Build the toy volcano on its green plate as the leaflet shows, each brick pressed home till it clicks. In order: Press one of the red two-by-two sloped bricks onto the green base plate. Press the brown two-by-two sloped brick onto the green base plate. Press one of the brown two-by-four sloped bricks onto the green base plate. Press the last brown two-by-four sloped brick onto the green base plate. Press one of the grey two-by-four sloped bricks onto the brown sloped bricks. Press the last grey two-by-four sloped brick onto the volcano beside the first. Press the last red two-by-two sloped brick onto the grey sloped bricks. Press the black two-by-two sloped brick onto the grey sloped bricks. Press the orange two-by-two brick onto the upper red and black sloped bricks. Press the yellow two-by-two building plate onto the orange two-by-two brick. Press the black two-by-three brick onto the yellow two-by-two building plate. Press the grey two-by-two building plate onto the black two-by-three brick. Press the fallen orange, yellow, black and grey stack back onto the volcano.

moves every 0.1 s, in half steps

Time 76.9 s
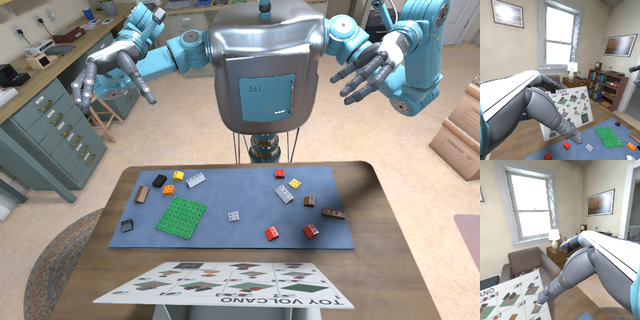C547 R436558346529558424423467445096t515488623i521606624m504606625e387583418 L545565356421561494513526596096t515512623i521394624m504394625e620606401

hold
B500505500
B501518500
B502533500
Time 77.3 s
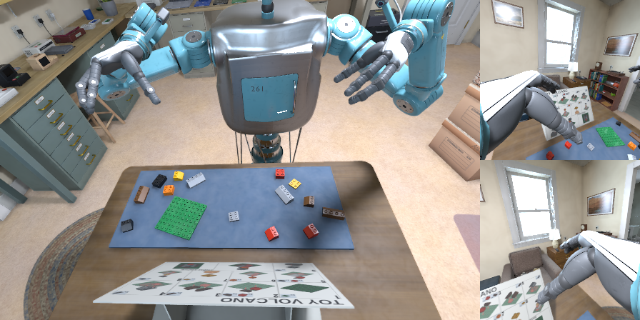C547 R440558346529558424423467445096t515488623i521606624m504606625e390583418 L549565356421561494513526596096t515512623i521394624m504394625e624606400

B503545500
B504550500
B504546500
B502536500
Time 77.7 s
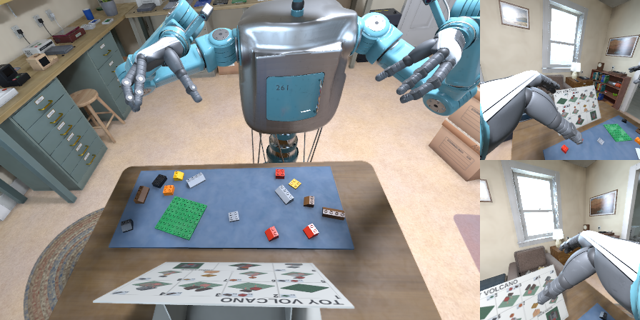C547 R463558344529558424423466445096t515488623i521606624m504606625e411583416 L572565355420560494513526596096t515512623i521394624m504394625e644606399

B501521500
hold
hold
hold
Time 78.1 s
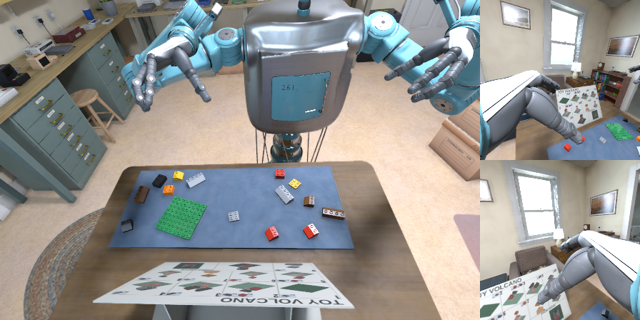C547 R465558344529558424423467445096t515488623i521606624m504606625e416583416 L574565355421561494513526596096t515512623i521394624m504394625e650606399

hold
hold
hold
hold
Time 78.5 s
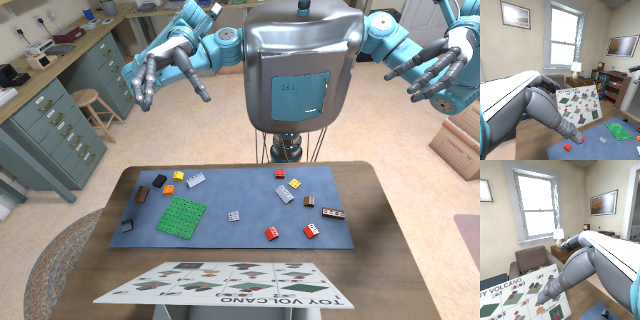C547 R465558344529558424423467445096t515488623i521606624m504606625e416583416 L574565355421561494513526596096t515512623i521394624m504394625e649606399

Rm500499500
Ri498500500m500488501
Ri496500500m500457488
Ri495500500m501442464
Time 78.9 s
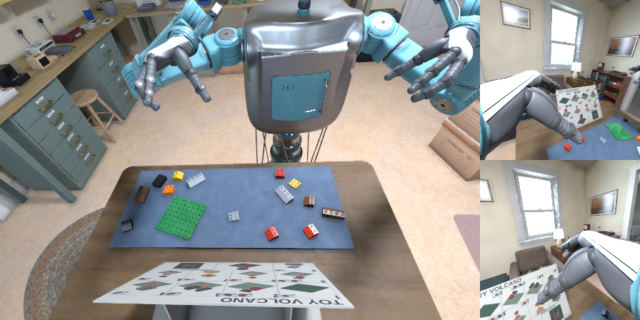C547 R465558344529558424423467445088t515488623i518605624m504576620e416583416 L574565355421561494513526596096t515512623i521394624m504394625e649606399

Rm502456455
Ri498500500m502480465
Rm501495485
Rm500498493
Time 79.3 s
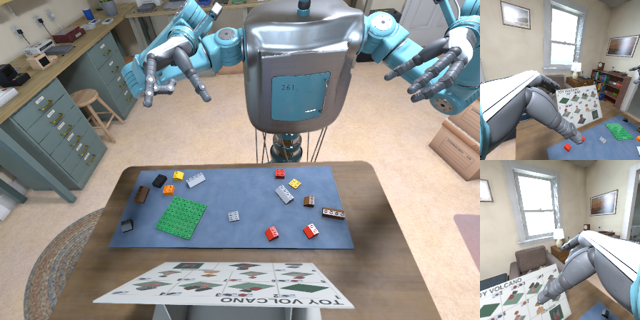C547 R465558344529558424423467445072t515488623i516605624m506544579e416583416 L574565355421561494513526596096t515512623i521394624m504394625e649606399

Rm500500495
R507506499504498502500t500505501i500495501 L504508497497502496500
R520520494509492504500t500510501i500490501 L509522491493508486500
R532534488514486507500t500512501i500489501 L516536485489512477500
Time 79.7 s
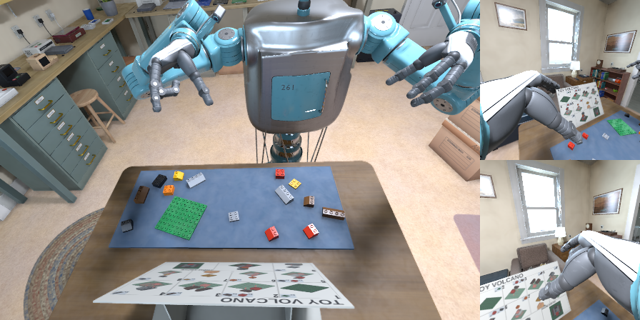C547 R468561343531562428426468441061t515495624i516597625m506544574e417583415 L576569354425566495518528594096t515512623i521394624m504394625e650606400

R540544486517482510500t500513500i500487500 L519544482485516471500
R547550484520480514500t500512500i500487500 L522552482484518468500
R552554482522478515500t500512500i500488500 L524560478483518466500
R556560480521476516500t500511500i500490500m500500499 L527564475482518463500
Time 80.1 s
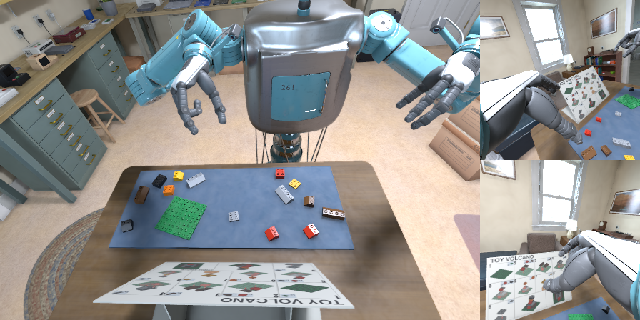C547 R477571341533573441437470428041t515508624i516584625m506544574e421586409 L580579350439579495535533588096t515512623i521394624m504394625e652607402

R560564480522474519500t500501500i500499500m500499500 L527566475481518460500
R562566480521472521500t500502500i500497500m500500501 L529570476482518458500
R567568480521470525500t501515498i501484498m500500498 L530574474482518458500
R570572478520470527500t499500500i499500500m500501500e539510459 L530576474484518459500
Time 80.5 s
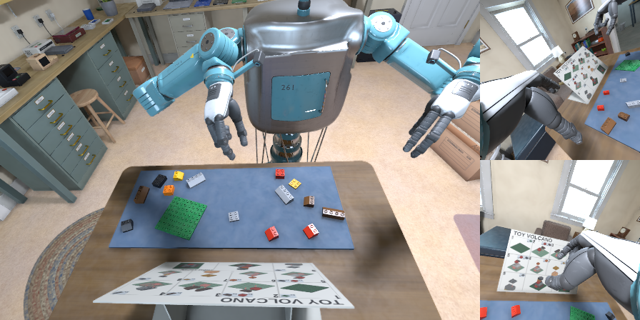C547 R492588337529588463461476411023t516519624i516571625m506544573e428589401 L588597343467594489558530576096t515512623i521394624m504394625e654608405

R571572476518470528500t500498500 L530576474484516459500
R570574478517468530500i499509501m500500501 L530576474485514462500
R574574479516468532500 L529574476486514463500
R574574479513468533500t500499500 L528572478487512465500
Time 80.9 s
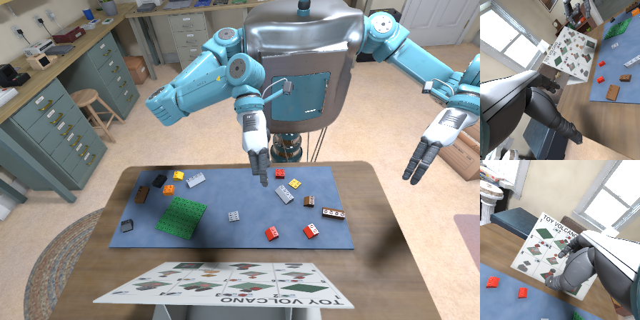C547 R507604333514597480488482402033t515514624i515580626m506544574e439592391 L596613338493598481573518566096t515512623i521394624m504394625e656610407

R573574481511470534500 L526568477489510466500
R570574482511470534500 L525564479490510469500
R568570481509470533500 L523560480493508472500
R568568483506472534500e566502471 L521554483493506477500
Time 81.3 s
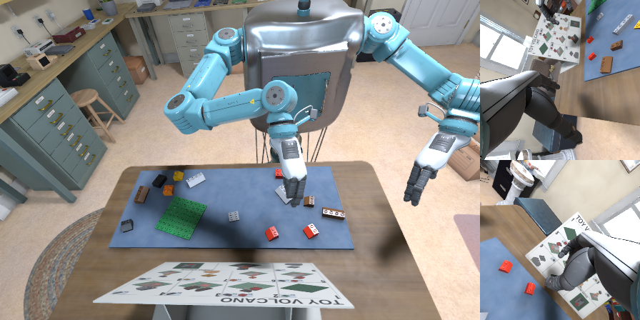C547 R520618329495599488511489401034t515513624i515580626m506544574e453594384 L601625333510596475579507561096t515512623i521394624m504394625e656611409

R562564485503474532500e566500476 L518546486494506480500
R559558488502476529500e564502481 L514534489496504485500
R554556488501478527500 L505516494499502493500
R549552490500480524500
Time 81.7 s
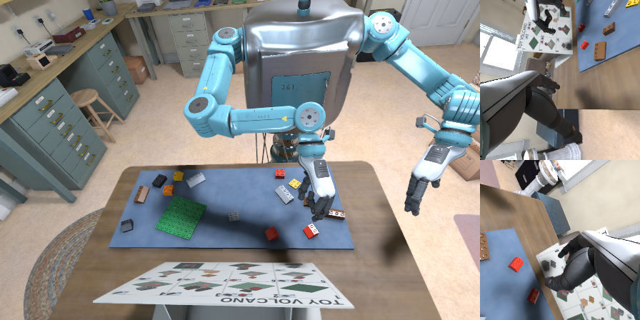C547 R533632326473595487533497406034t515513624i515580626m506544574e467594379 L604632331520594472582500558096t515512623i521394624m504394625e655612409

R542544491501482522500
R532532493499488517500
R515516496498494508500
hold
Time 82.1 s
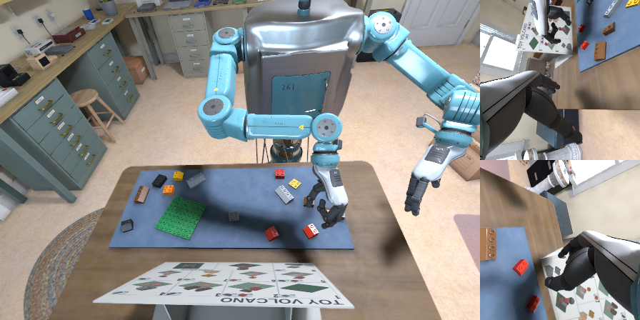C547 R538638324464592484540500408034t515513624i515580626m506544574e476596378 L604632331520594472582500558096t515512623i521394624m504394625e655612409

hold
hold
R501518503
R501540507
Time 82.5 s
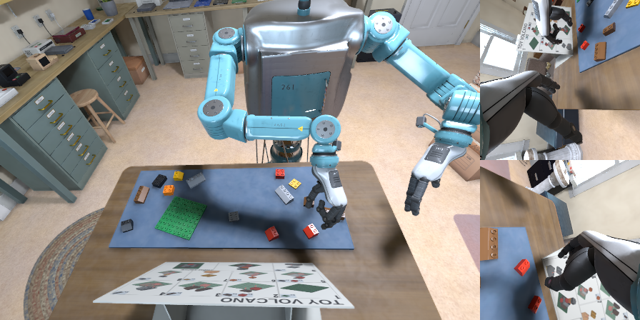C547 R538641325464592485540500408034t515513624i515580626m506544574e476596378 L604632331520594472582500558096t515512623i521394624m504394625e655612409

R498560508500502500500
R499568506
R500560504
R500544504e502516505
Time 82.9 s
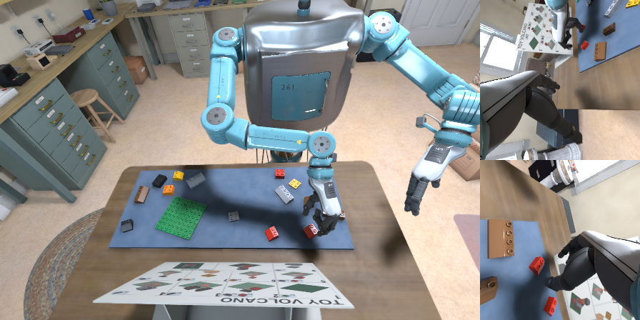C547 R538654326464592485539500408034t515513624i515580626m506544574e476603380 L604632331520594472581500558096t515512623i521394624m504394625e655612409

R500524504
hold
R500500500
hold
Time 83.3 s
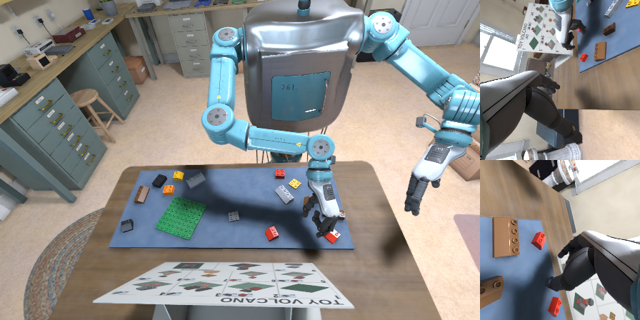C547 R538655327464592485539500408034t515513624i515580626m506544574e476604381 L604632331520594472581500558096t515512623i521394624m504394625e655612409

hold
R518496495500492500500
R536494490500480500500
R551492486500470500500
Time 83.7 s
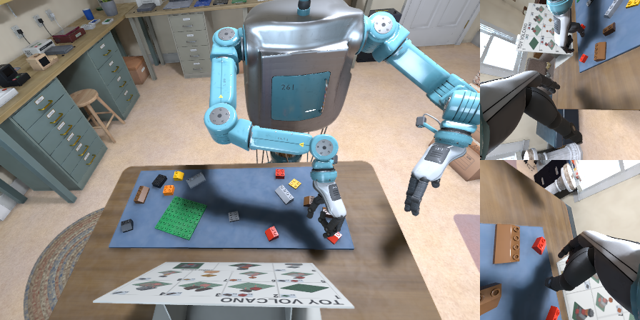C547 R543655325466592481548500412034t515513624i515580626m506544574e478604380 L604632331520594472581500558096t515512623i521394624m504394625e655612409

R558494485500466500500
R551500486500472500500
R536508490500480500500
R518508495
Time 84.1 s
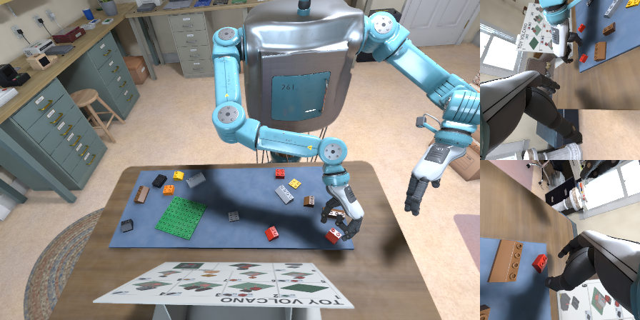C547 R552655322469592476563501422034t515513624i515580626m506544574e484603380 L604632331520594472581500558096t515512623i521394624m504394625e655612409

R504504500499496497500
hold
R498500499500500500500
hold
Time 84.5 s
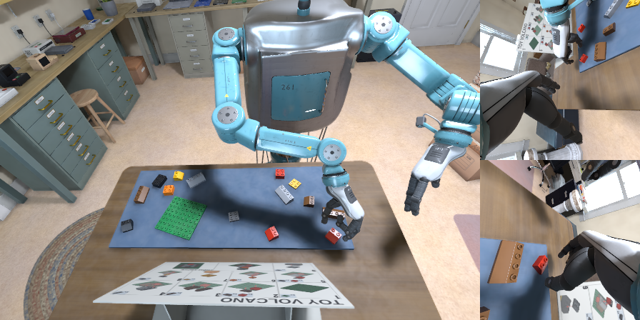C547 R553655322470592475564500423034t515513624i515580626m506544574e484603380 L604632331520594472582500558096t515512623i521394624m504394625e655612409

R502500501
R500504500t500503500i500497500
R503514499t500505500i500495500
R505526498t500505500i500495500
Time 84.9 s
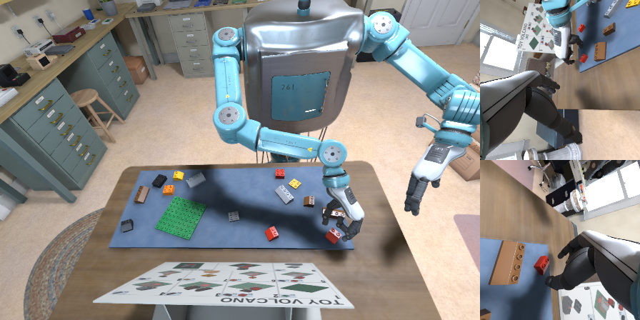C547 R553657322470592475564500423029t515516624i515577626m506544574e484604380 L604632331520594472582500558096t515512623i521394624m504394625e655612409

R505532498t500504500i500494500
R502532496t500504500i500494500e507510503
R501526498t500504500i500494500e504506502
R500518500t500504500i500494500
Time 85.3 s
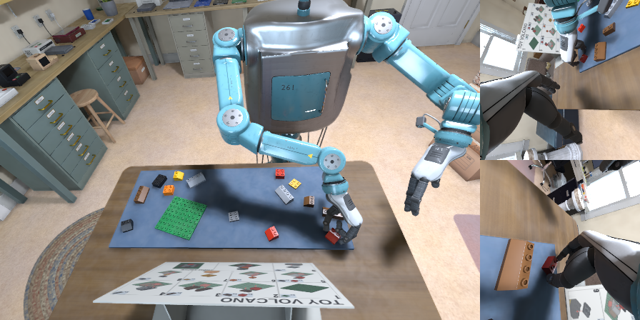C547 R554663322470592475564500423021t515521624i515570626m506544574e486606381 L604632331520594472582500558096t515512623i521394624m504394625e655613409

R502510501t500504500i500494500
Rt500504500i500494500
R500500500t500499500i500493500
Rt500504499i500495498
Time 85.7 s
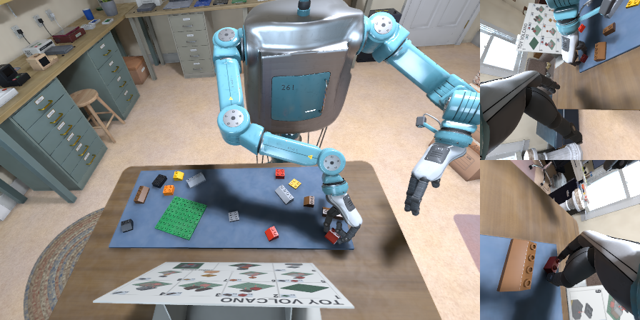C547 R554664322470592475564500423018t515522625i515565626m506544574e487607381 L604632331520594472582500558096t515512623i521394624m504394625e655613409

Rt500510498i501491497m500500497
Rt501516497i502488496
R500494500t501515497m500500497
R500488500i502487497m500500497
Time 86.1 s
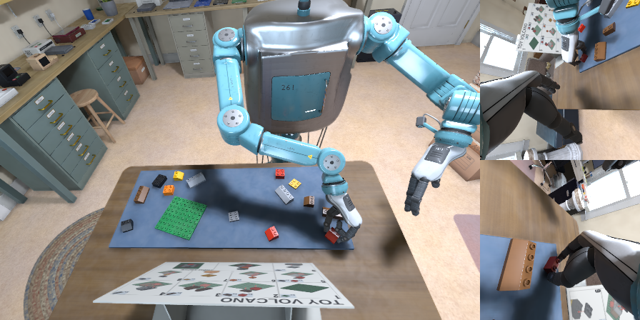C547 R554664322470592475564500423016t515523624i515565625m506544571e486606381 L604632331520594472581500558096t515512623i521394624m504394625e655613409

R500478500m500500497
R500472500i502487496m500500497
R498468499
R496468500m500500497
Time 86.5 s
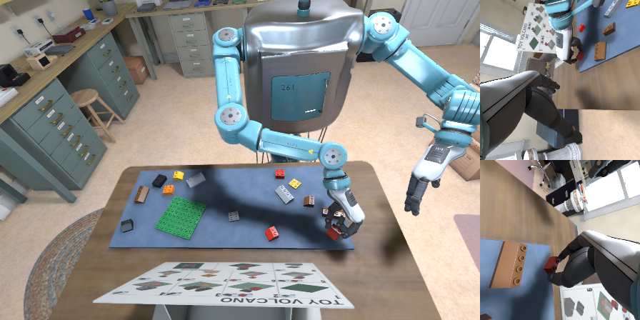C547 R554658322470592475564500423016t515523624i515565625m506544568e485604380 L604632331520594472582500558096t515512623i521394624m504394625e655613409

R493474501
R490482502
Rm500500497
R497496501
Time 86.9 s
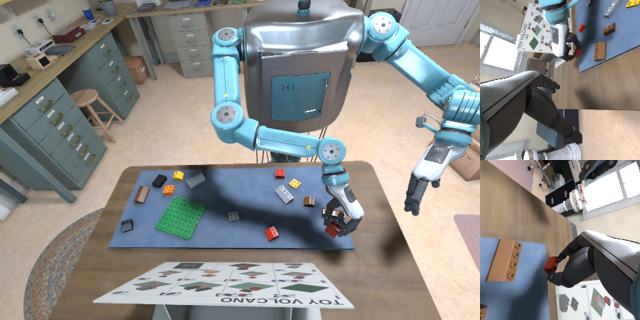C547 R552654322470592475564500423016t515523624i515565625m506544564e483602379 L604632331520594472582500558096t515512623i521394624m504394625e655613409

hold
R500500500
R496502500
R479500503500506500500
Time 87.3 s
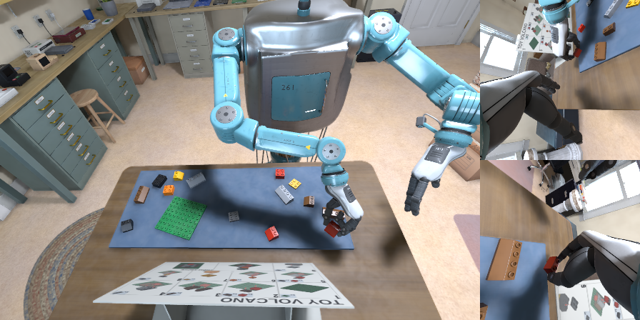C547 R551654322470592475563500423016t515523624i515565625m506544563e483602379 L604632331520594472582500558096t515512623i521394624m504394625e655613409

R456500508500512500500
R427500514500518500500e441498503
R406500518500522500500
R391498520500528500500
